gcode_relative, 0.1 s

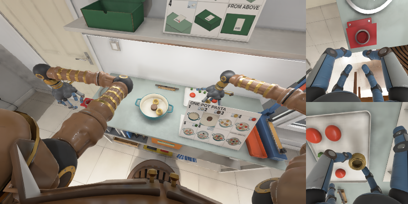R 715 -365 76, 4 4 -100, -59 81 0, 52, tips 0 -36 179, 133 0 168, 0 36 179, -136 0 166. L 475 648 171, 0 0 -100, 50 -87 0, 54, tips 0 37 179, 36 0 179, 0 -36 179, -36 0 179. Base. Camera 110 11 819, 58 9 -81, 15 -99 0

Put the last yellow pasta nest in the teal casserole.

T1 G91 G1 X-0.2 Y0.0 Z2.6 A0.0 B0.0 C0.0 S36.7
T1 M100 (index) -1.5 0.0 0.6
T2 G91 G1 X0.0 Y0.0 Z0.0 A0.0 B0.0 C0.0 S54.2
